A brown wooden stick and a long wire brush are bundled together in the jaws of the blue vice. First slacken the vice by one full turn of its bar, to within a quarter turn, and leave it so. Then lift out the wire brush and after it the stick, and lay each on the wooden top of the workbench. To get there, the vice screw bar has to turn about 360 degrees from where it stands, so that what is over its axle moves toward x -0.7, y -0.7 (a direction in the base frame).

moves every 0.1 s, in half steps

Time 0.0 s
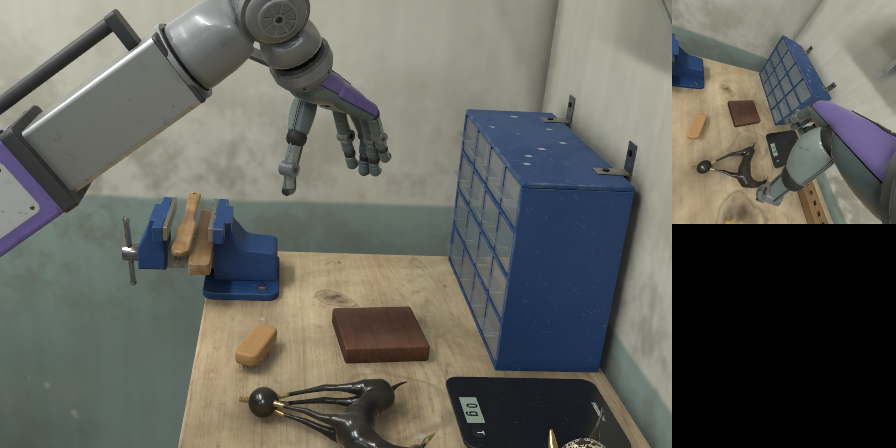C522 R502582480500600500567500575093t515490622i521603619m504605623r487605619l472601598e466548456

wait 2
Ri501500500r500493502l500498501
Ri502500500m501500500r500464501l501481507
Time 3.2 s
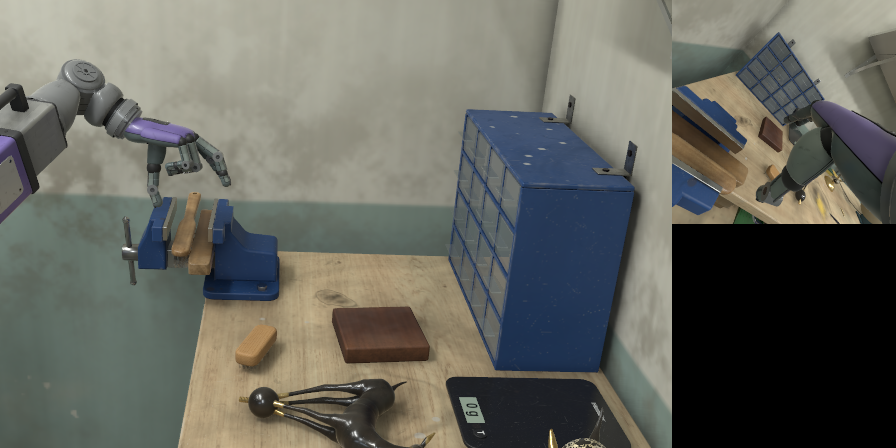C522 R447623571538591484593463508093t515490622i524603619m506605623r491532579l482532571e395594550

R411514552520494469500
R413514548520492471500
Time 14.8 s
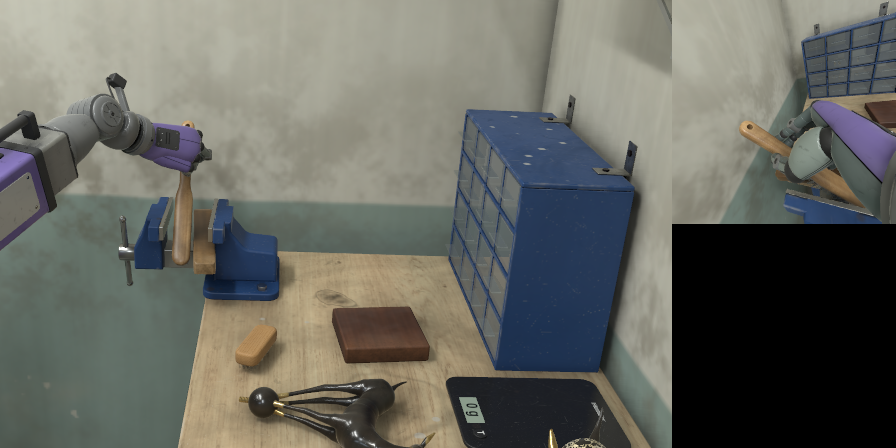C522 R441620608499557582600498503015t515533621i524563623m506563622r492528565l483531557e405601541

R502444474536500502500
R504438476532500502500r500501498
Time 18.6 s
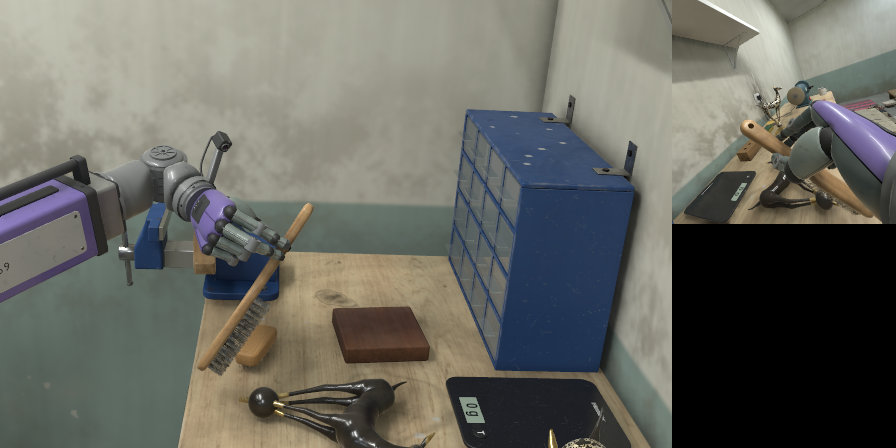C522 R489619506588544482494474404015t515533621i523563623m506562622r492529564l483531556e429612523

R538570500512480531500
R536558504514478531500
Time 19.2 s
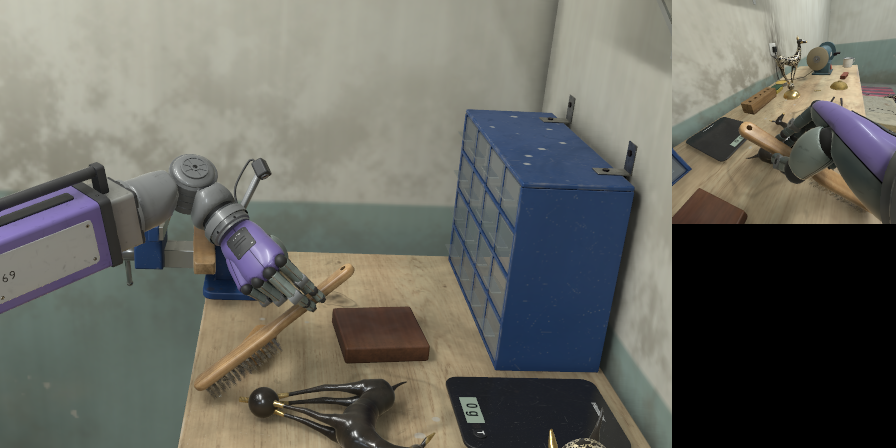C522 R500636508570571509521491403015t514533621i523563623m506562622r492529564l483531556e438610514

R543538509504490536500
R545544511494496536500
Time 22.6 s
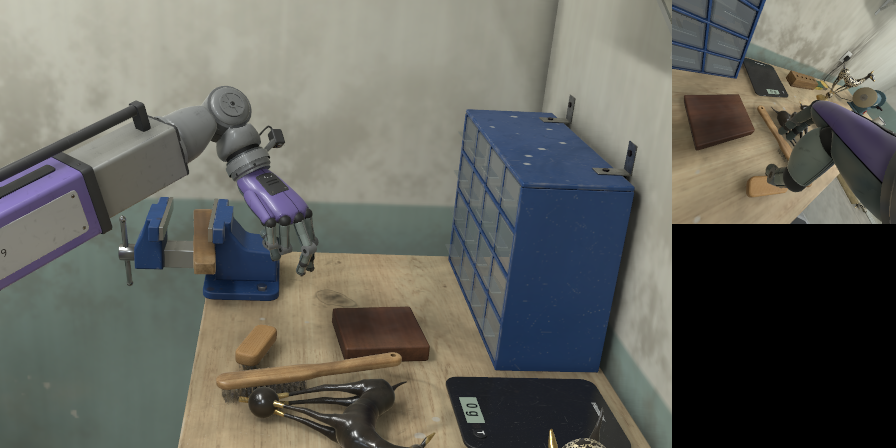C522 R491634534509600501571494430048t515516622i523579623m506579623r491532578l482533570e446593534

R435502552496462504500
R435502552496462504500
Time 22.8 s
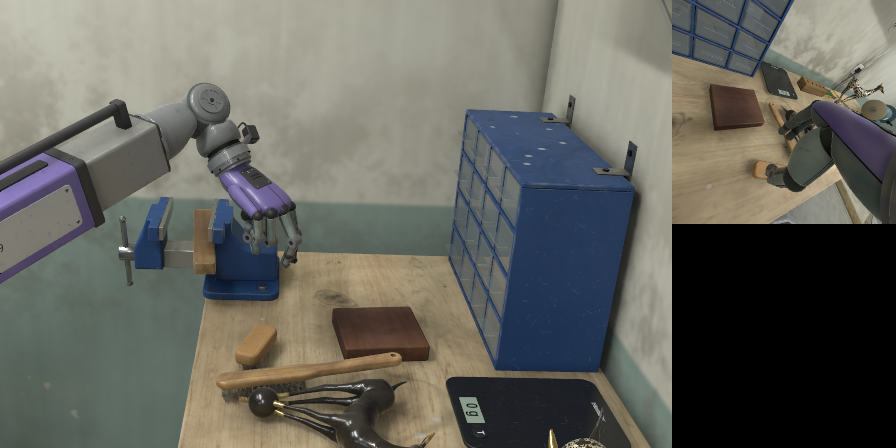C522 R482635542507600500583494444048t515516622i523579623m506579623r491532578l482533570e438593536

R435500552496462506500
R435500554498462506500
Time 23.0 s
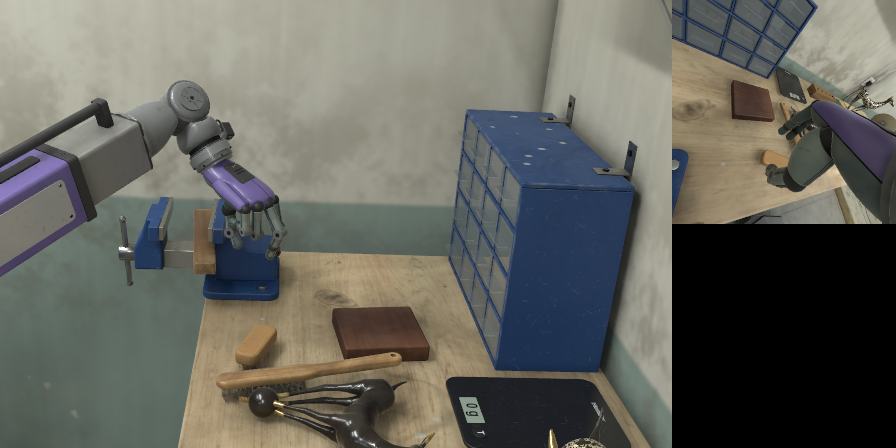C522 R475635547505600499590495456048t515516622i523579623m506579623r491532578l482533570e432593538

R437500552498462504500
R435500552496462504500
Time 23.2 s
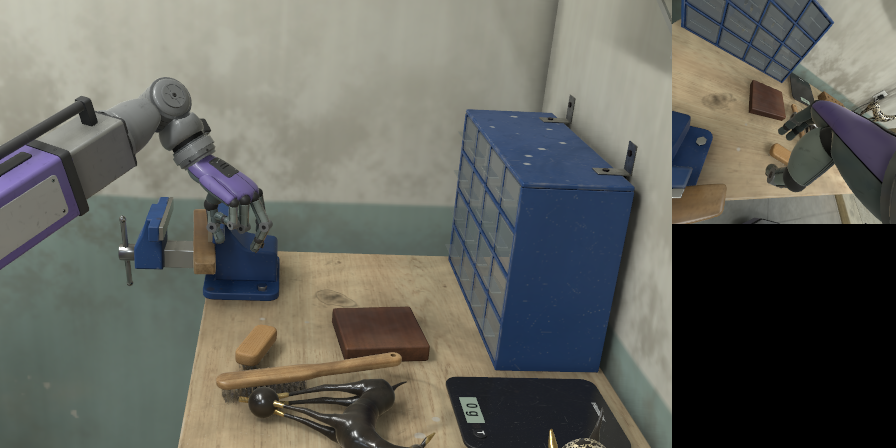C522 R469635553504600498595496469048t515516622i523579623m506579623r491532578l482533570e426593539

R435500554496462506500
R437500552496464506500
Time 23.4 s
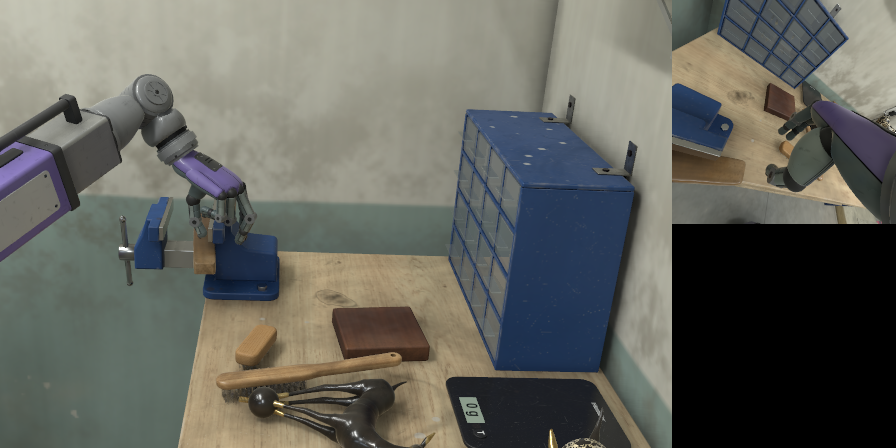C522 R462635559502600496598497483048t515516622i523579623m506579623r491532578l482533570e420593541

R441502548498466504500
R450500539498470504500
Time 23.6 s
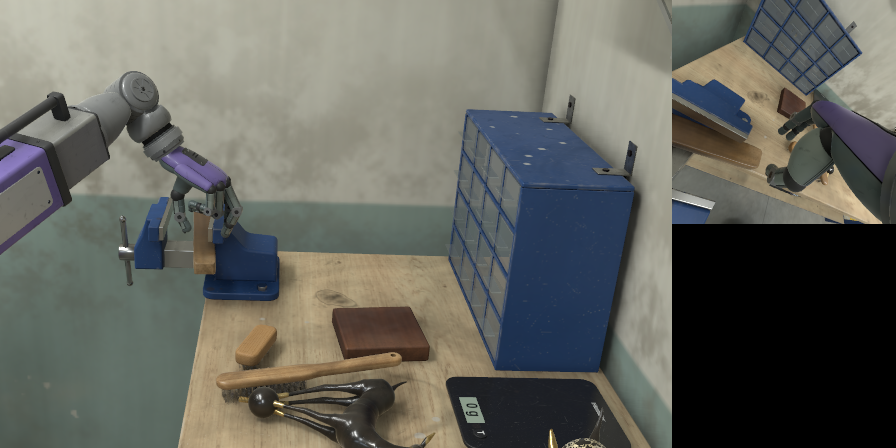C522 R455636565501600495600498495048t515516622i523579623m506579623r491532578l482533570e415593543

R466500528498478504500
R481500515500488502500
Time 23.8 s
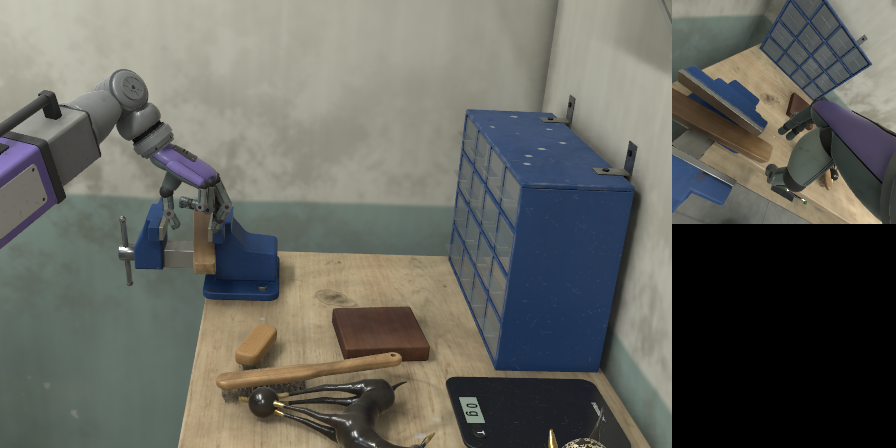C522 R451636568501600494600500504048t515516622i523579623m506579623r491532578l482533570e412593544

hold
hold
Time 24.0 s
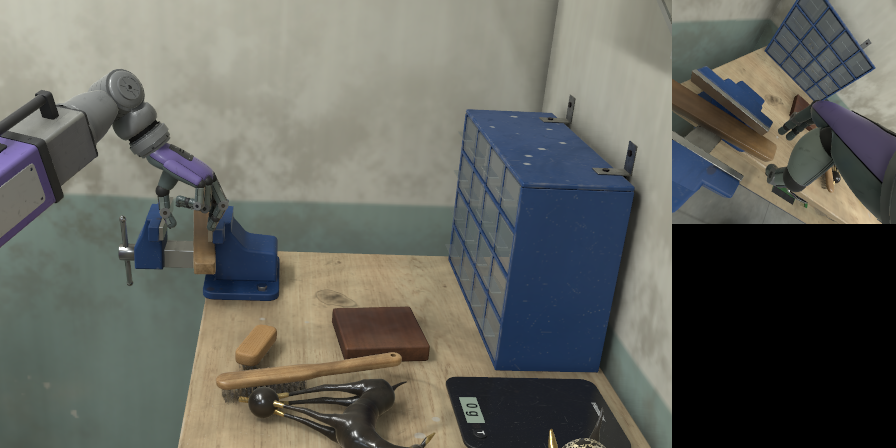C522 R450636569501600495600500506048t515516622i523579623m506579623r491532578l482533570e411593544

hold
hold
hold
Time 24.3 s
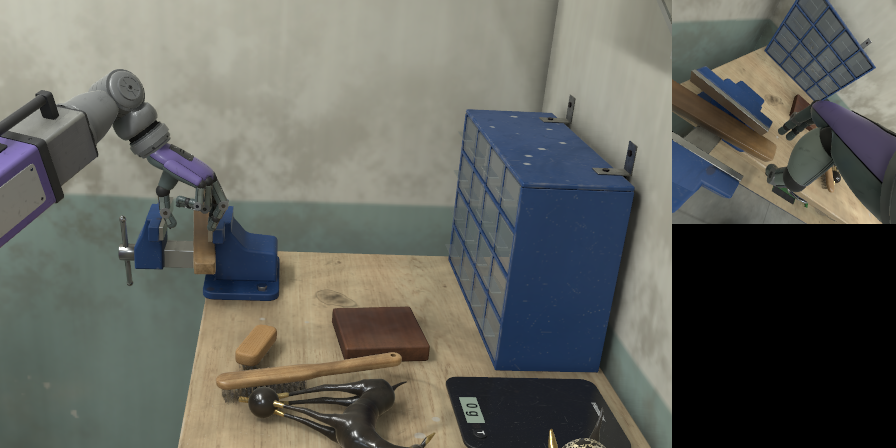C522 R450636569501600495600500506048t515516622i523579623m506579623r491532578l482533570e412593544

R510516499500496500500
R518536501500492500500
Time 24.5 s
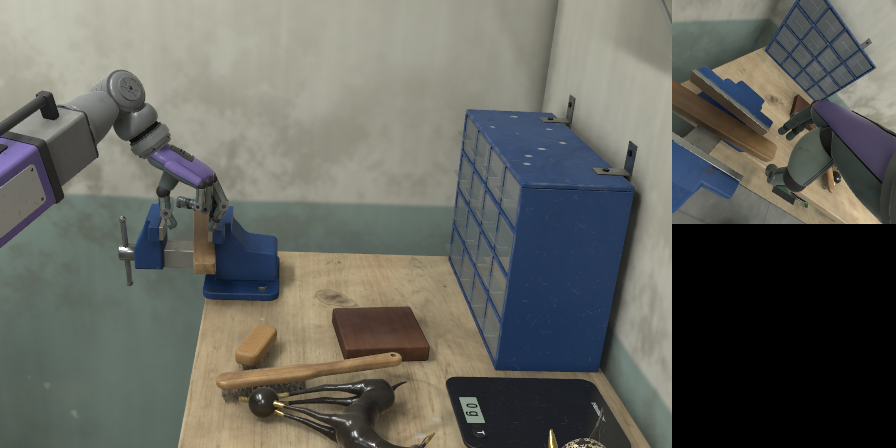C522 R451637569501600495600500507048t515516622i523579623m506579623r491532578l482533570e412594544

R522550501500488500500
R520552501500488500500
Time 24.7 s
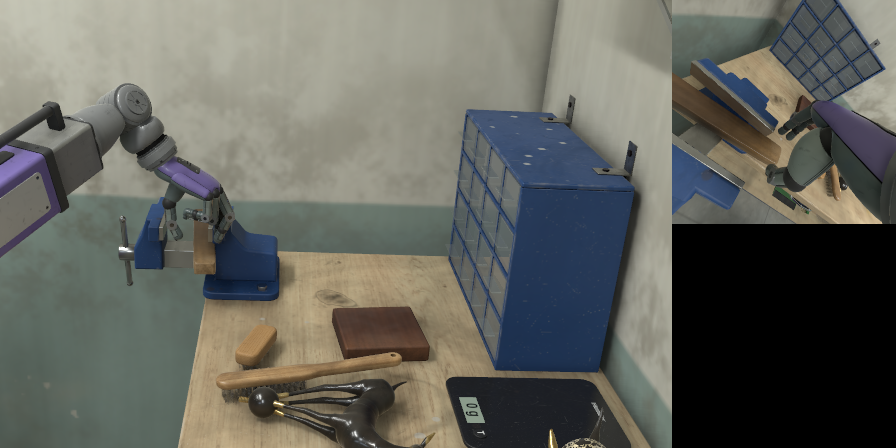C522 R453642569501600494599500511048t515516622i523579623m506579623r491532578l482533570e414599544

R514544499500492500500
R508536499502496500500
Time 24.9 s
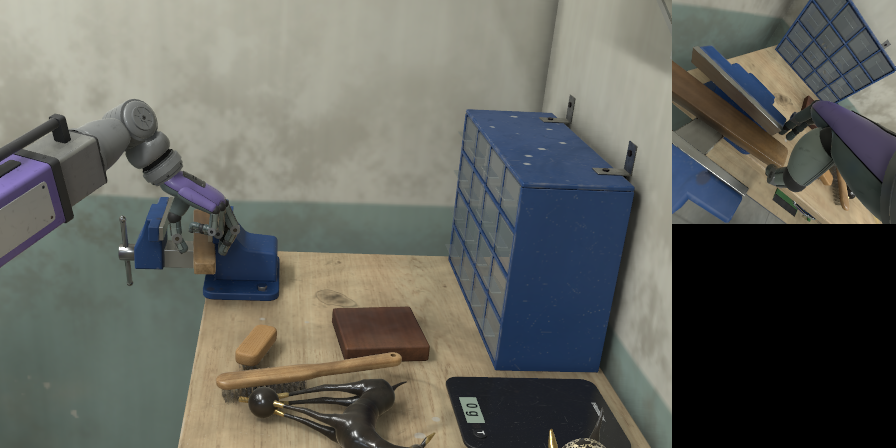C522 R455648569501600494599500514048t515516622i523579623m506579623r491532578l482533570e415603543

R504530498502498500500
R502524498
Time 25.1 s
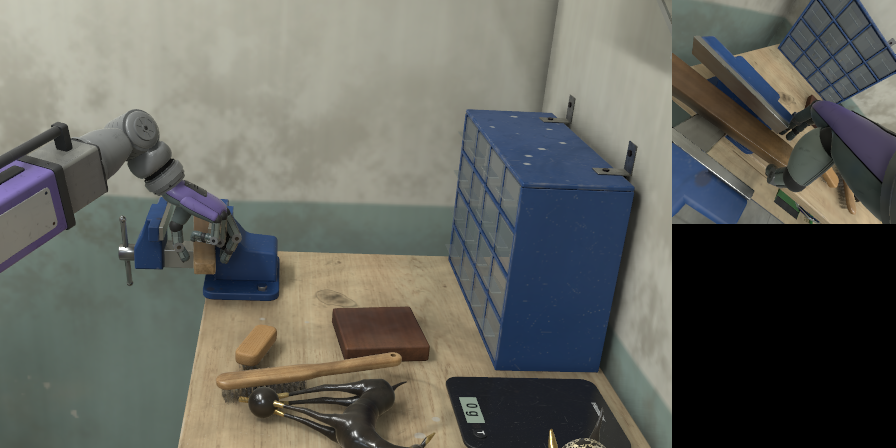C522 R455651569501600495599500515048t515516622i523579623m506579623r491532578l482533570e416606542

R500512498
Ri501500500
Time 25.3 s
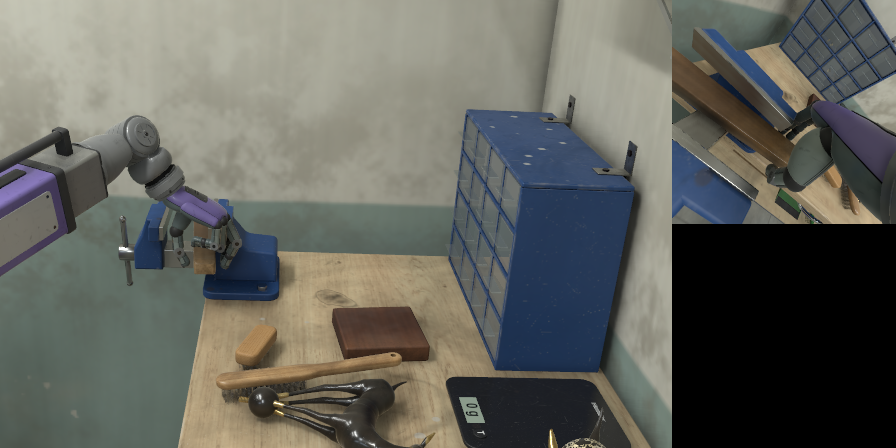C522 R455653569501600495599500515048t515516622i523579623m506579623r491532578l482533570e416607542

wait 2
Rt500502500i500497500m500497500
Rt500506500i500494500m500493500
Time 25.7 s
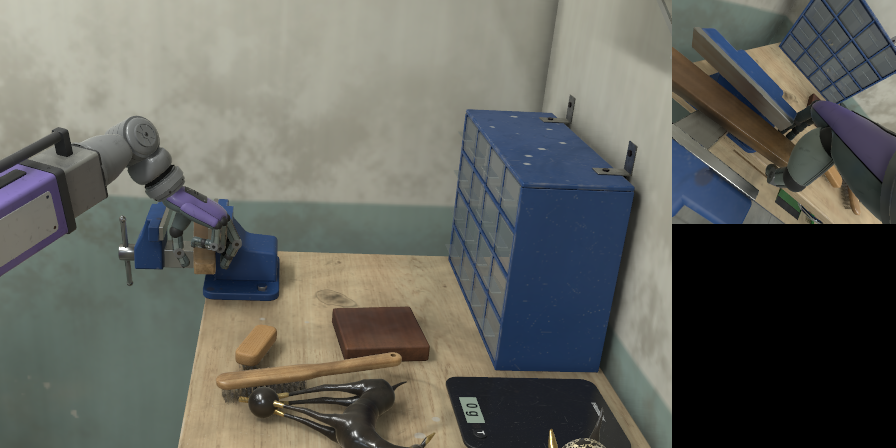C522 R455653569501600495599500515048t515516622i524579623m506579623r491532578l482533570e416607542

Rt500509500i500490500m500490500
Rt500509500i500489500m500489500
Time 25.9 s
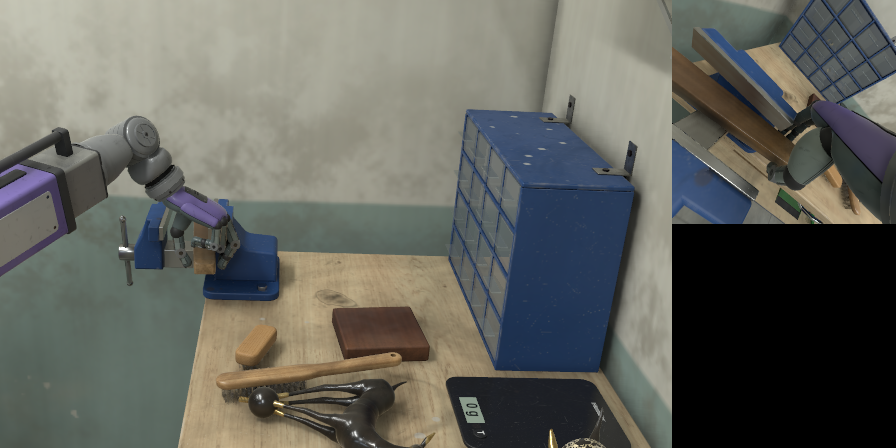C522 R455653569501600495599500515038t515520622i524574623m506573623r491532578l482533570e416607542

Rt500507500i500490500
Rt500496500i500496500m501500500
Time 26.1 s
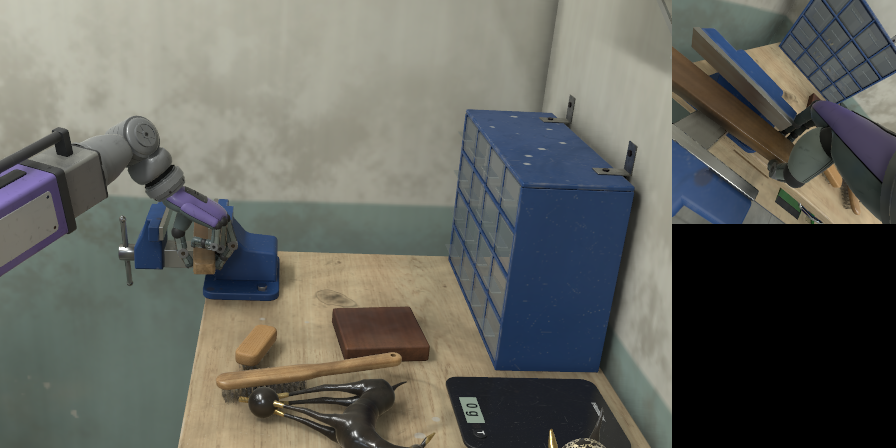C522 R455653569501600495599500515032t515522622i524569623m506569623r491532578l482533570e416607542

Rt501511497i499493499m500494498r500499498l501499499
Rt502526491i498488497m499488495r500499496l501499496
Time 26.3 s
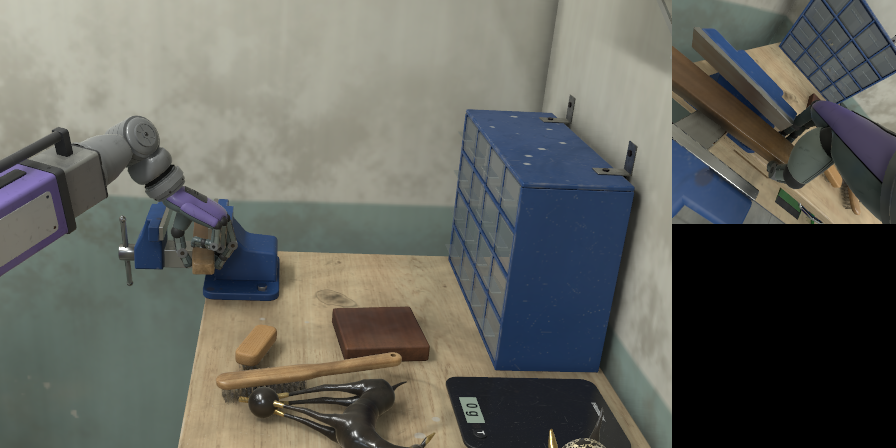C522 R455653569501600495599500515033t516521622i524568624m507569623r491532578l482533570e416607542

Rt503536485i498483495m499483493l502499496
Rt503531488i498485496m499485494r500499496l502499496
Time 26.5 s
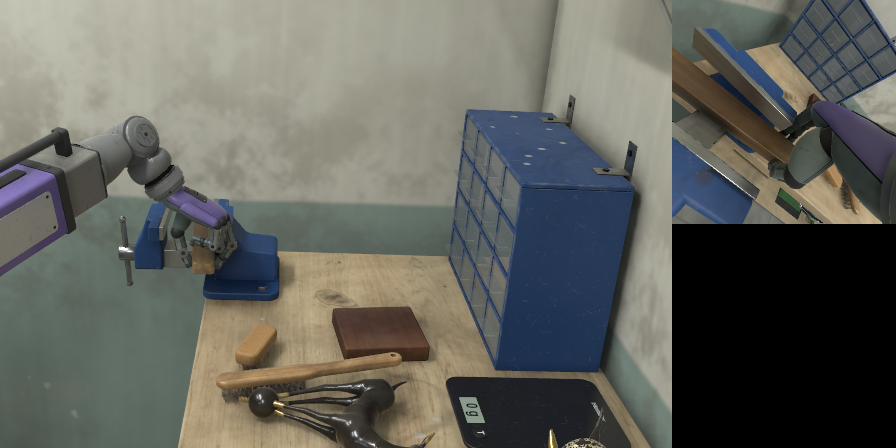C522 R455653569501600495599500515029t515523621i523568623m506568623r492531576l482532567e416607542

R492494497494500498500t503526492i499486497m500487496r500499496l502500496
R478484495486502497500t503529490i498484496m499485494r500499496l501499496
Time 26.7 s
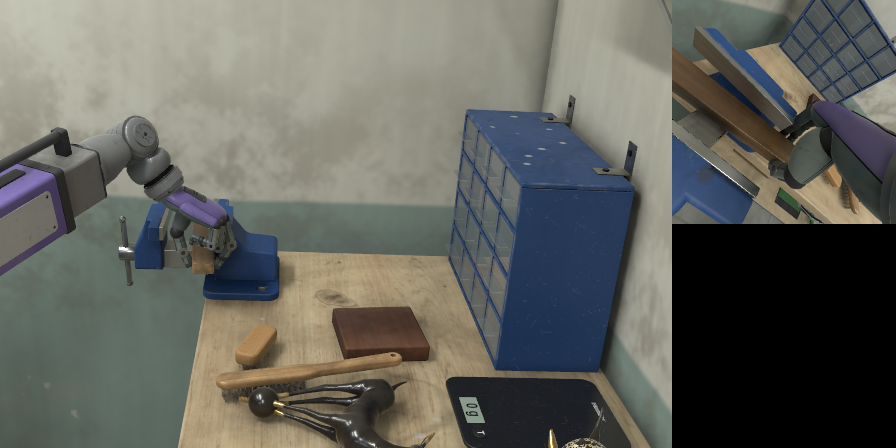C522 R455653569501600495599500515029t515524621i523568623m506568623r492530574l483531566e415607543

R470474494476506494500t503532487i498482495m499483493r500499496l501499496
R472462496467506492500t502535485i498479494m499481492r500499496l500499496
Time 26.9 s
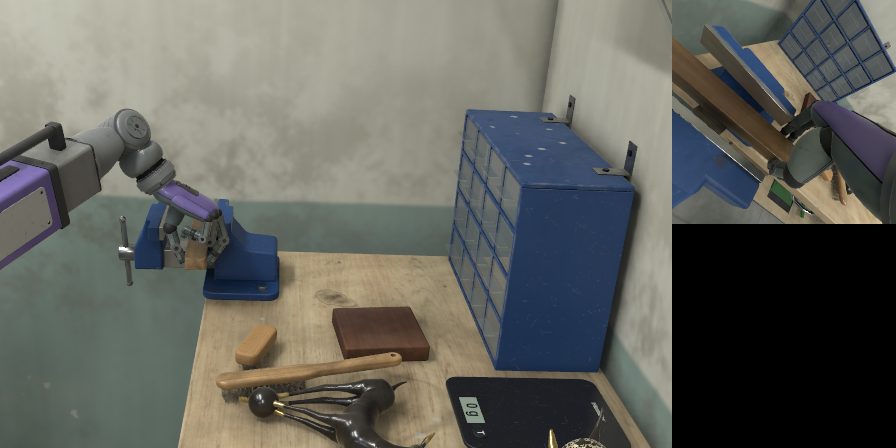C522 R451650568503599486599499513029t517524622i523568623m506567623r492530572l484530562e412605546

R480456497463506490500r500499496
R490452497463506488500r500499496l500500498
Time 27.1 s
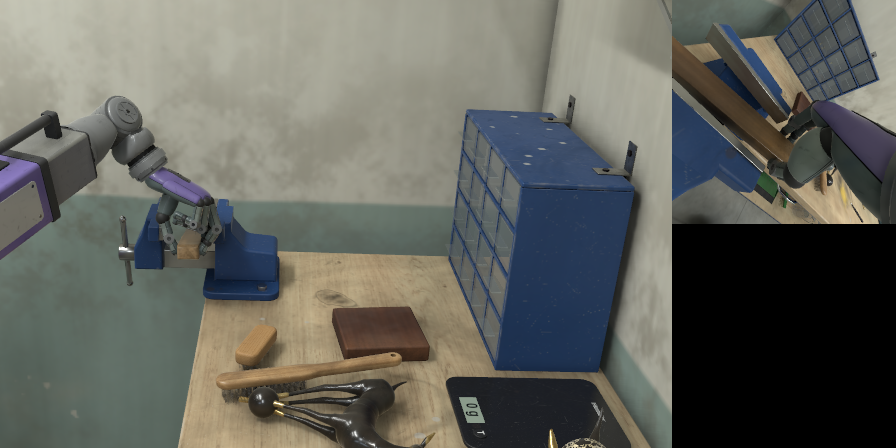C522 R449646568506596473599497511028t517524622i524568623m506567623r492529569l483530560e409602552

R496450498463504488500m500482493r500499496l500501498
R500446498463502488500
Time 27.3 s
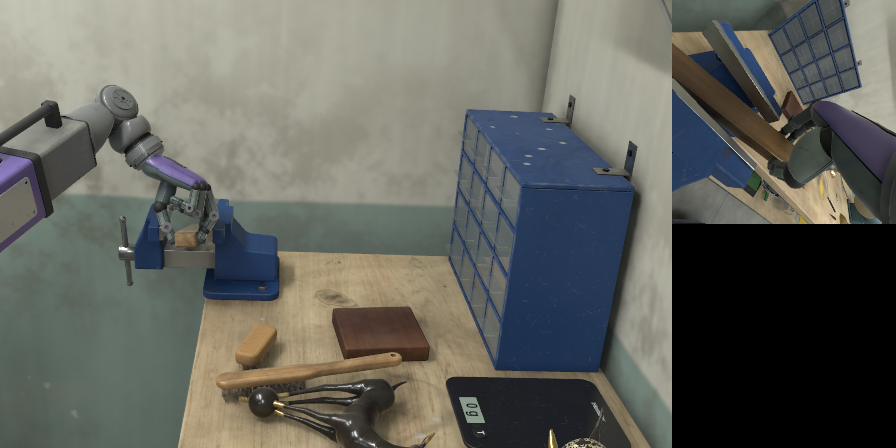C522 R449640567510591460599493510028t516524622i524567623m506567623r492528568l483530559e407600558

R500442498463500488500r500500496l500501498
R500438498463496486500
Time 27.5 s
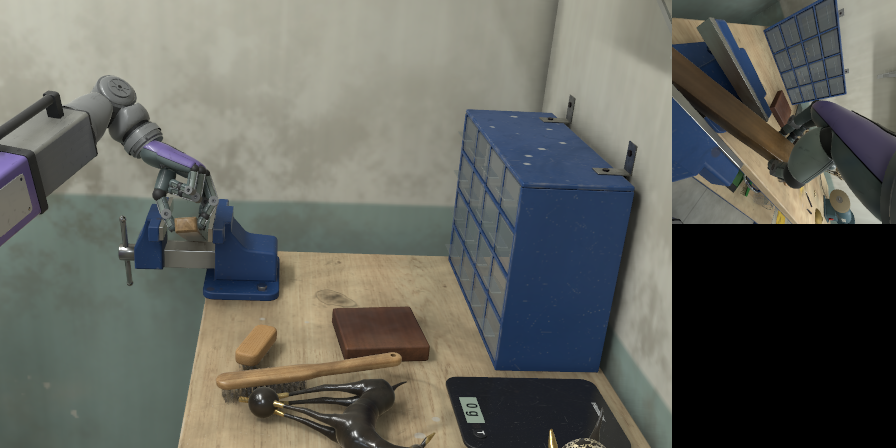C522 R449634567514584448599490511028t516524622i525567623m507567623r492528566l483531557e406598563

R498434498463492486500
R498428496463492488500
